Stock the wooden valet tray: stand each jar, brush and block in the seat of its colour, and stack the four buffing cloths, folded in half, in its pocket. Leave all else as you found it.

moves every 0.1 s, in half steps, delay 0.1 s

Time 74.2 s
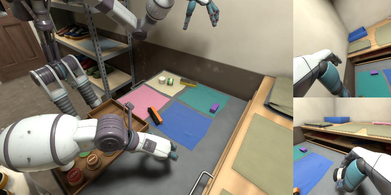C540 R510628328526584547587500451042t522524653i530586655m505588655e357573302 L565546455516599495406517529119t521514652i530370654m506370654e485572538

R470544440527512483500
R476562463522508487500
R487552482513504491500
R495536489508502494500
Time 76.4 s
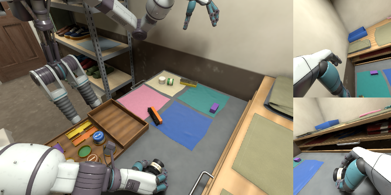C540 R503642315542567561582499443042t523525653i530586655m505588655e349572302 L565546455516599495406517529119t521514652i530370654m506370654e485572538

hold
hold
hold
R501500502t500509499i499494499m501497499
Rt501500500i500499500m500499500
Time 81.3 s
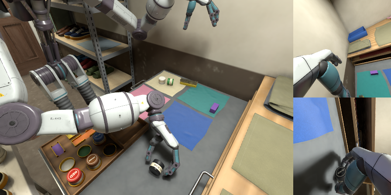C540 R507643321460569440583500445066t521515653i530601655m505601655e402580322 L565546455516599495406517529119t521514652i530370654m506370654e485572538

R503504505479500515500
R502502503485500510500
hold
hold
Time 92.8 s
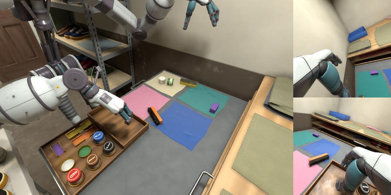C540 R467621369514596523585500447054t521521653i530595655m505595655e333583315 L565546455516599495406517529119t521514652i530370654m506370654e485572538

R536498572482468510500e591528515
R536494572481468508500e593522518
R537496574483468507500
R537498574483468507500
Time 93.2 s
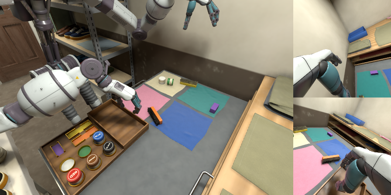C540 R474620383505599512595500467054t521521653i530595655m505595655e351588318 L565546455516599495406517529119t521514652i530370654m506370654e485572538

R537498574482468505500
R535498575481466504500
R534498574481468501500e588506524
R534498574481468501500e586502525
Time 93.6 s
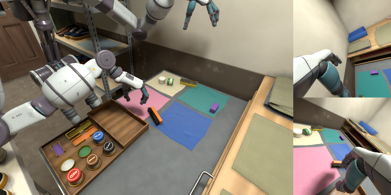C540 R481620398500600499599500490054t521521653i530595655m505595655e369592324 L565546455516599495406517529119t521514652i530370654m506370654e485572538

R534498574481468501500e584500529
R534498576480468499500e581498532
R533500575482468498500
R532500573481468497500
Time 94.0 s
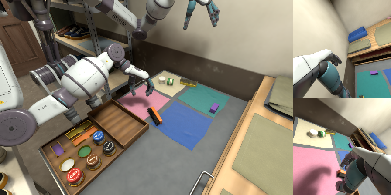C540 R488620412502599485599500512054t521521653i530595655m505595655e387592330 L565546455516599495406517529119t521514652i530370654m506370654e485572538

R533498572482468495500
R532498573482468495500
R532498573483466493500e569486530
R532500573483466493500e567484529
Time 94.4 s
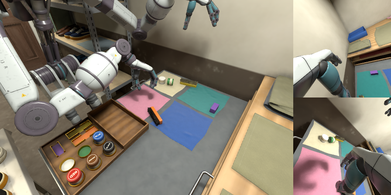C540 R495619426509596473594500534054t521521653i530595655m505595655e401591337 L565546455516599495406517529119t521514652i530370654m506370654e485572538

R532500573484468491500e562482530
R532498573486468490500
R530500571485468489500
R529500573485468489500
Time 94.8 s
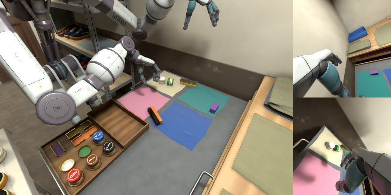C540 R502619441523591465584500554054t521521653i530595655m505595655e414587343 L565546455516599495406517529119t521514652i530370654m506370654e485572538

R530500571486468488500
R529500570486466488500e550476526
R529502570487466485500e549476524
R532500570489466484500e546476527
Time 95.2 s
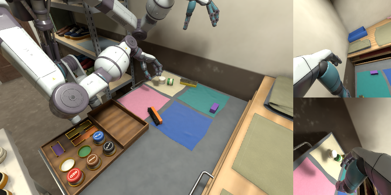C540 R508619455538584462570501572054t521521653i530595655m505595655e424584350 L565546455516599495406517529119t521514652i530370654m506370654e485572538

R533512572490468485500e539482531
R540526575492468486500e537482535
R538542569495472489500e525494539
R537548557497478492500e499518544
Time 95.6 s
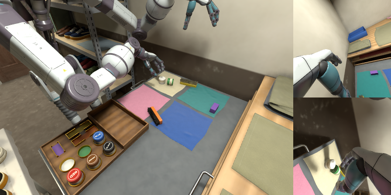C540 R516622470555576466553501585054t521521653i530595655m505595655e433580357 L565546455516599495406517529119t521514652i530370654m506370654e485572538

R529544541499486496500e478534542
R518532526500490497500e474534533
R509516513e483520517
hold
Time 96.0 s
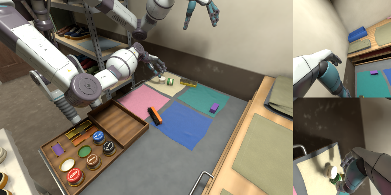C540 R522629478560574470544501590054t521521653i530595655m505595655e432584366 L565546455516599495406517529119t521514652i530370654m506370654e485572538

hold
hold
hold
Rt500498500i500502500m500502500
Rt500495500i500505500m500505500
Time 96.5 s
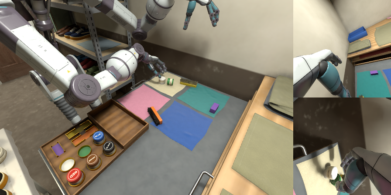C540 R522630478560574470544500590054t521521653i530595655m505595655e431585367 L565546455516599495406517529119t521514652i530370654m506370654e485572538

Rt500492500i500508500m500508500
Rt500494500
hold
hold
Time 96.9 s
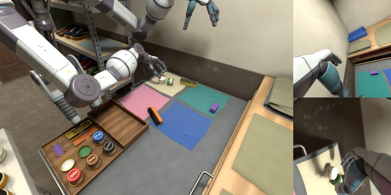C540 R522630478560574470544500590069t521514653i530603655m505603655e431585367 L565546455516599495406517529119t521514652i530370654m506370654e485572538

R500502500
R500504500
R500508500
R500512500
R498518501
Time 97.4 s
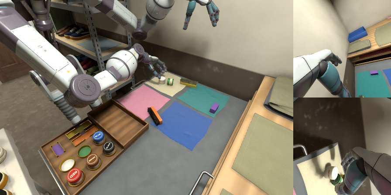C540 R522630478560574470544500590069t521513653i530603655m505603655e431585367 L565546455516599495406517529119t521514652i530370654m506370654e485572538

R500526503e475524513
R500530503501500502500e462534522
R497534502
R498528501
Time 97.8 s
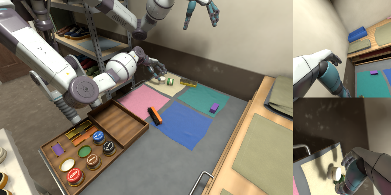C540 R522635478560575470544500590069t521513653i530603655m505603655e426589369 L565546455516599495406517529119t521514652i530370654m506370654e485572538

R498528501
R500524500
R500516500
R500508500
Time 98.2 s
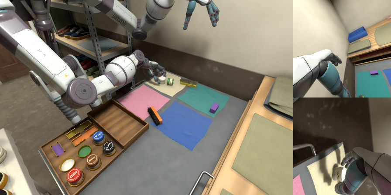C540 R522641479560575471544500590069t521513653i530603655m505603655e424592371 L565546455516599495406517529119t521514652i530370654m506370654e485572538

hold
hold
Rt500504500i500498500m500498500
Rt500507500i500495500m500495500
hold
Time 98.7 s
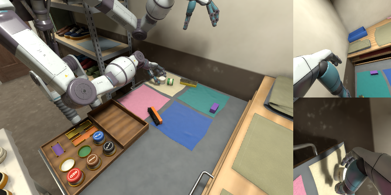C540 R522642479560575471544500590068t521514653i530602655m505603655e423592371 L565546455516599495406517529119t521514652i530370654m506370654e485572538

Rt500505500i500495500m500495500
Rt500503500i500495500m500495500
Rt500503500i500495500m500495500
Rt500503500i500495500m500495500
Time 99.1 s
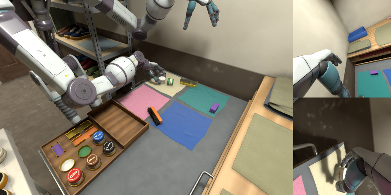C540 R522642479560575471544500590055t521521653i530596655m506596655e423592371 L565546455516599495406517529119t521514652i530370654m506370654e485572538

Rt500504500i500495500m500495500
Rt500504500i500495500m500494500
Rt500504500i500495500m500494500
Rt500499500i500495500m500500499
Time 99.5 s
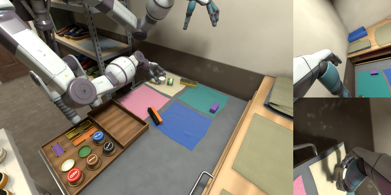C540 R522642479560575471544500590046t521524653i530590655m506591655e423592371 L565546455516599495406517529119t521514652i530370654m506370654e485572538

Rt500505499i500498499m500498499
R500502500t501513498i500495499m500496499
Rt502520497i500491498m501494499
Rt502518497i500490498
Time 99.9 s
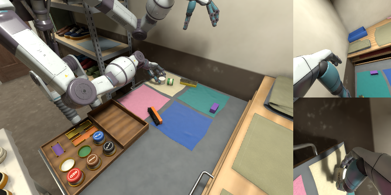C540 R522642479560575471544500590044t521524653i530588654m505590655e423592371 L565546455516599495406517529119t521514652i530370654m506370654e485572538

Rt501518497i500488498m501492498
hold
hold
Rm500492498
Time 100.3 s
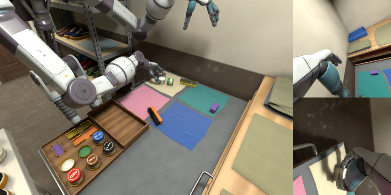C540 R522642479560575471544500590043t521525653i530588655m506589655e423592371 L565546455516599495406517529119t521514652i530370654m506370654e485572538

hold
R500494500
R500484500
R502462499
R502438499
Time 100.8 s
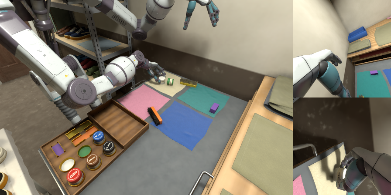C540 R522641479560575471544500590043t521525653i530587655m506589655e423592371 L565546455516599495406517529119t521514652i530370654m506370654e485572538

R499424488502504503500
R497424468504510509500t502519496e514484475
R496444442508518514500e502488464
R498466423511526519500e489496459
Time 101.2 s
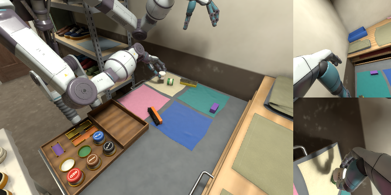C540 R521628476557577470547500588043t521525653i530587655m506589655e426589368 L565546455516599495406517529119t521514652i530370654m506370654e485572538

R497488412515528521500e476504458
R496494407515530521500e470508457
R496494407514530520500e467508457
R495492409515530519500e469506459
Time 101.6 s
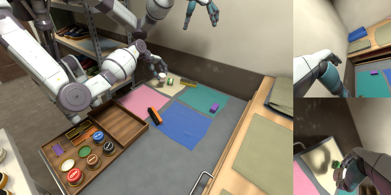C540 R520624459540586469562499579043t522525653i530587655m506589655e422589359 L565546455516599495406517529119t521514652i530370654m506370654e485572538

R495494406518530519500
R495494406520528518500
R495496406519528516500
R495494406519528516500
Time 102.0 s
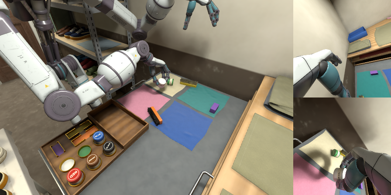C540 R518623441523594474576499565043t522525653i530587655m506589655e415591350 L565546455516599495406517529119t521514652i530370654m506370654e485572538

R495494406520530515500
R495496406522530514500
R494496404521528512500e455500456
R494494404521528510500e454496454
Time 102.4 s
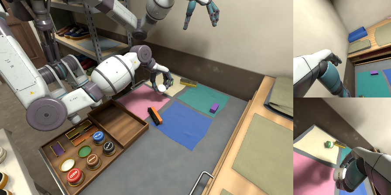C540 R517622422508599486588500548043t522525653i530587655m506589655e406592342 L565546455516599495406517529119t521514652i530370654m506370654e485572538

R493496403523528508500
R491500404524530510500
R491500399523530508500
R491502399523530506500
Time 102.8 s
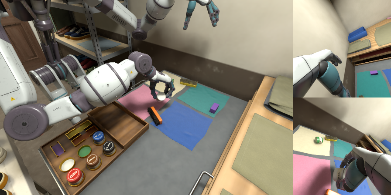C540 R515621404500600501595500530043t522525653i530587655m506589655e396591334 L565546455516599495406517529119t521514652i530370654m506370654e485572538

R488506396522528504500
R487508394524530503500
R489508393524530503500
R487510394523530501500
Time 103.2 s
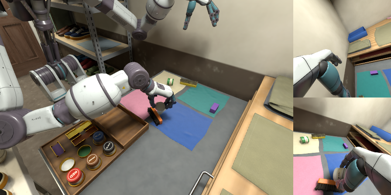C540 R513622384499598518599500510043t522525653i530587655m506589655e383591327 L565546455516599495406517529119t521514652i530370654m506370654e485572538

R487508394523530498500
R486510395523530498500
R486510395524530496500
R486510395524530496500
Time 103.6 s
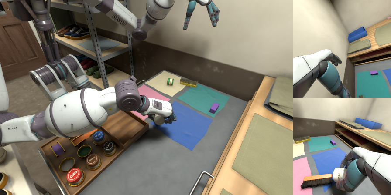C540 R510624363504594534599500489043t522525653i530587655m506589655e371591323 L565546455516599495406517529119t521514652i530370654m506370654e485572538

R483512395523530494500e443494484
R486508395523530494500
R484510397521530492500
R485510398522530490500
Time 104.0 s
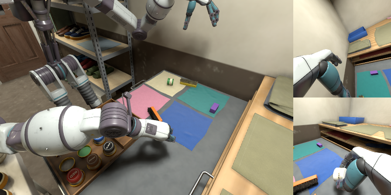C540 R508626342515587547595500469043t522525653i530587655m506589655e360590320 L565546455516599495406517529119t521514652i530370654m506370654e485572538

R482516401522530490500
R481522403522530487500
R483538419521524488500
R485558447518516487500
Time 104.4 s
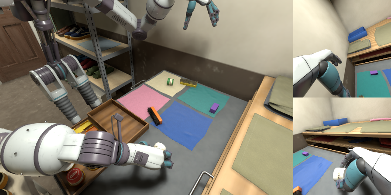C540 R505628323532577556587500450043t522525653i530587655m506589655e351590320 L565546455516599495406517529119t521514652i530370654m506370654e485572538

R489560474515508490500
R492548489510504493500
R497524495505502497500
hold
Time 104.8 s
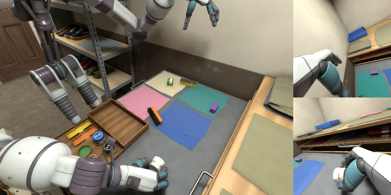C540 R503638315541568561583500444043t522525653i530587655m506589655e348592323 L565546455516599495406517529119t521514652i530370654m506370654e485572538

hold
hold
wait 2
R500502500
R500504500
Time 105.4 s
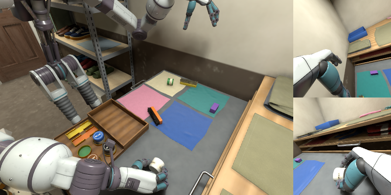C540 R503639315542567561582500443043t522525653i530587655m506589655e348593324 L565546455516599495406517529119t521514652i530370654m506370654e485572538

R501506502
R501506502
R500508500
R499508498499500498500
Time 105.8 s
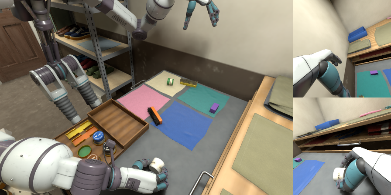C540 R503641315542567561583500444043t522525653i530587655m506589655e348593324 L565546455516599495406517529119t521514652i530370654m506370654e485572538

R500508500
R500506500
R500506500
hold
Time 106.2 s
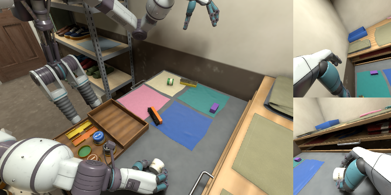C540 R503642315542567561583499444043t522525653i530587655m506589655e348593325 L565546455516599495406517529119t521514652i530370654m506370654e485572538

R500500500
hold
hold
hold
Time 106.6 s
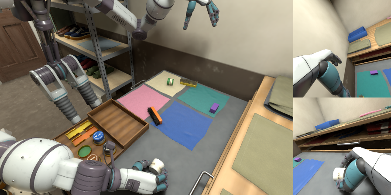C540 R503642315542567561583499444043t522525653i530587655m506589655e348593325 L565546455516599495406517529119t521514652i530370654m506370654e485572538

Rt500518496m500493498
hold
Rt500512498i500492498m500495499
Rt500503500i500498500m500499500
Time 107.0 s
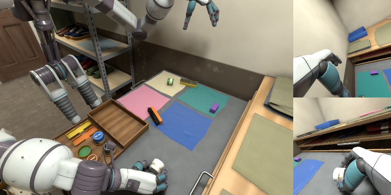C540 R503642315542567561583499444043t522525653i530587655m506589655e348593325 L565546455516599495406517529119t521514652i530370654m506370654e485572538

Rt501500500i500501500m500501500
Rt501500500
Rt500499500i500501500m500501500
Ri500501500m500501500
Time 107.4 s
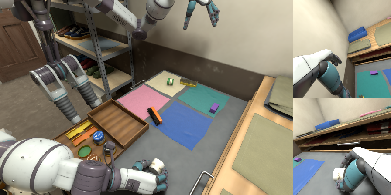C540 R503642315542567561583499444046t523523654i530589655m505591655e348593325 L565546455516599495406517529119t521514652i530370654m506370654e485572538

Rt500497500i500504500m500504500
Rt500493500i500510500m500507500
Rt499491499i500511499m500509499
Rt499493500
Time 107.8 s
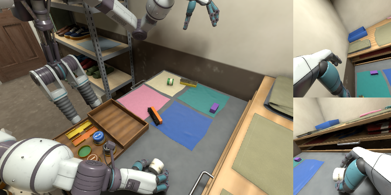C540 R503642315542567561583499444057t522519654i530596655m505596655e348593325 L565546455516599495406517529119t521514652i530370654m506370654e485572538

Rt499498500
hold
Rt500501500
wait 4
R501500502497500502500
R501498502492500506500
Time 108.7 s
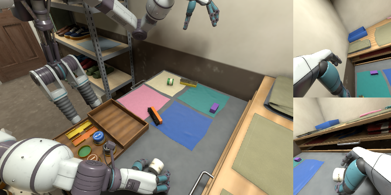C540 R503642315542567561583499444066t521515653i530601654m505601654e348593325 L565546455516599495406517529119t521514652i530370654m506370654e485572538

R502496503485500510500
R503496505480500514500
R506496508475500517500
R506496508470500521500
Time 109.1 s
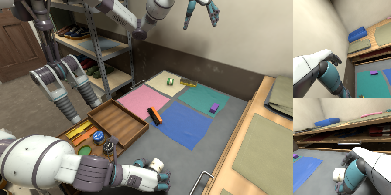C540 R503642315538575555583500444066t521515653i530601654m505601654e349593324 L565546455516599495406517529119t521514652i530370654m506370654e485572538

R506496508469500522500
R506496508469500522500
R506496508469500522500
R507496510469498522500
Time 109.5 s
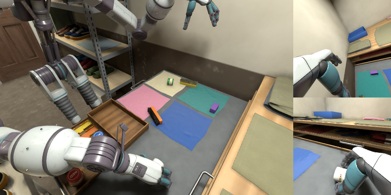C540 R504642316526589538582500443066t521515653i530601654m505601654e353593325 L565546455516599495406517529119t521514652i530370654m506370654e485572538

R507496510469498522500
R507498510469500522500
R507500510469500522500
R507498510469500522500
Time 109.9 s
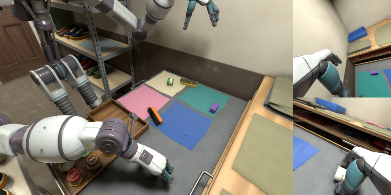C540 R505642317513597518583500444066t521515653i530601654m505601654e360594325 L565546455516599495406517529119t521514652i530370654m506370654e485572538

R507500510469500522500
R507500510469500522500
R506502513469500522500
R507502510469500522500
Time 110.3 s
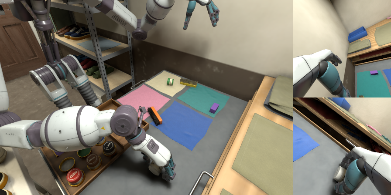C540 R505642318499600497583500444066t521515653i530601654m505601654e368594327 L565546455516599495406517529119t521514652i530370654m506370654e485572538

R506504513469500522500
R507504510467498523500
R505504511469498522500
R506504508469500522500e552492508
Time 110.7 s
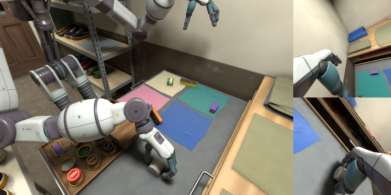C540 R506642319484596476583499444066t521515653i530601654m505601654e378594330 L565546455516599495406517529119t521514652i530370654m506370654e485572538

R506506508470500523500
R509504509469500522500
R507506510469500522500
R505508511469500522500
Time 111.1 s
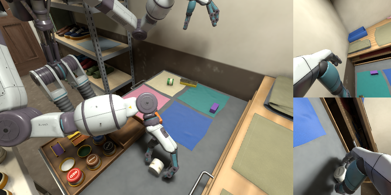C540 R506642319471585456583500444066t521515653i530601654m505601654e388593332 L565546455516599495406517529119t521514652i530370654m506370654e485572538

R506506508469500522500
R506506508470500521500
R505506507474500518500
R505504507479500515500
